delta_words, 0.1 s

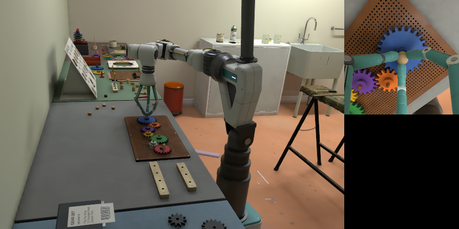R -89 569 1425, 0 100 0, 89 0 47, 12, tips 0 -12 198, 12 7 199, -10 6 199. Base. Camera 625, 2 37 93, 100 -6 0

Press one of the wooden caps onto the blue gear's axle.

R down 7 open 16t500524489i467481483m532482483 B500500500
